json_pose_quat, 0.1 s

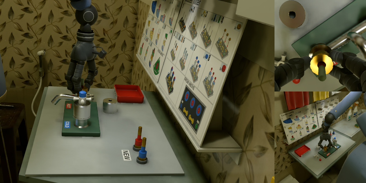R 503 69 97, -1 0 -100, -36 -93 0, 30, tips 0 -27 176, 15 26 178, -15 26 178. Camera 816 -1072 510, -9 94 -33, 99 13 10
{"arm": {"position": [0.503, 0.069, 0.097], "rotation": [0.002, 0.983, -0.183, -0.005], "gripper": 0.030, "thumb": [0.000, -0.027, 0.176], "index": [0.015, 0.026, 0.178], "middle": [-0.015, 0.026, 0.178]}}

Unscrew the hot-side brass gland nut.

{"arm": {"position": [0.502, 0.070, 0.098], "rotation": [0.003, 0.999, 0.035, -0.004], "gripper": 0.015, "thumb": [0.000, -0.005, 0.167], "index": [0.015, 0.008, 0.172], "middle": [-0.015, 0.007, 0.172]}}
